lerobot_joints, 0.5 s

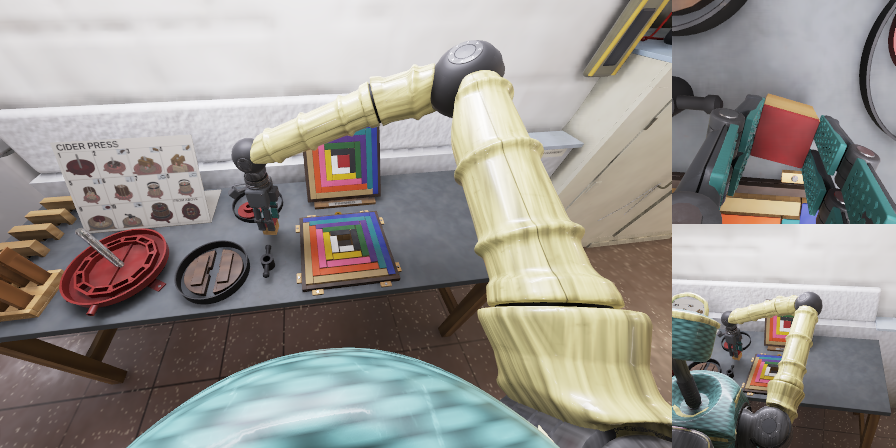R joints 111 11 63 98 -72 -65 0, 687 135 794, 0 0 -100, 98 -20 0, 43. Torso joints 499. Base. Camera 129 -9 1347, 68 -9 -73, -13 -99 0
{"j1.pos": 110.6, "j2.pos": 11.4, "j3.pos": 62.8, "j4.pos": 98.2, "j5.pos": -71.7, "j6.pos": -65.3, "j7.pos": -0.4, "grip.pos": 38, "t1.pos": 498.9, "forward.pos": 0.0, "left.pos": 0.0, "turn_left.pos": 0.0}

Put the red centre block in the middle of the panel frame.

{"j1.pos": 114.7, "j2.pos": 23.1, "j3.pos": 62.2, "j4.pos": 109.6, "j5.pos": -72.8, "j6.pos": -66.7, "j7.pos": -5.9, "grip.pos": 31, "t1.pos": 498.8, "forward.pos": 0.0, "left.pos": 0.0, "turn_left.pos": 0.0}
